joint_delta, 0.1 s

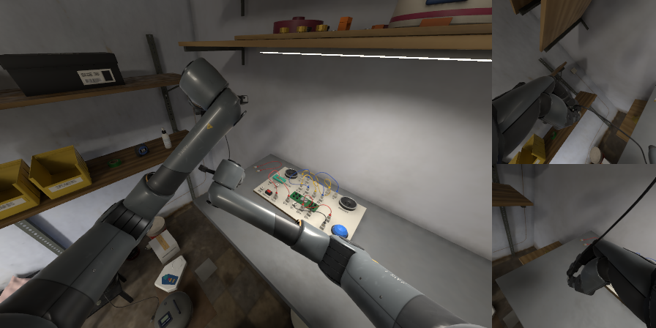R joints 49 12 -51 88 8 -88 92, 633 72 993, 15 25 -96, 92 -40 4, 0, tips 14 38 123, 24 53 125, 6 44 69, -13 40 61. L joints 61 23 -26 101 2 -108 47, 656 126 1266, 34 16 -93, -89 -25 -38, 0, tips 14 -40 123, 24 -55 126, 6 -48 121, -14 -43 57. Torso joints 699. Base. Head 0 36. Camera 138 0 1469, 81 0 -59, 0 -100 0

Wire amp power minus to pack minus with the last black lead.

R497502503506498493504501t506517493i499483492m500500497r500501497 L496505501505507505497500t505477490i498519493m500505497r500500500 B500500500
